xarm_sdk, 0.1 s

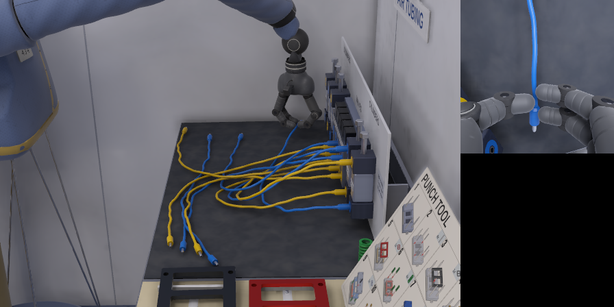R 870 176 44, 3 3 -100, -90 44 -1, 2, tips 0 -15 159, 15 7 160, -15 12 159. Base. Camera 774 -1792 821, -5 91 -40, 100 4 -3
arm.set_servo_cartesian([870.3, 176.2, 43.8, -179.4, 2.2, -116.2])
arm.set_gripper_position(10)
arm.move_thumb(0.0, -14.7, 158.8)
arm.move_index(15.2, 7.2, 160.1)
arm.move_middle(-15.2, 12.0, 159.1)
base.move(0.0, 0.0, 0.0)

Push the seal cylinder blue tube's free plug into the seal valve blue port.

arm.set_servo_cartesian([871.1, 176.3, 43.4, -179.3, 2.2, -116.2])
arm.set_gripper_position(0)
arm.move_thumb(0.0, -9.8, 155.5)
arm.move_index(15.2, 3.3, 157.9)
arm.move_middle(-15.2, 9.1, 157.8)
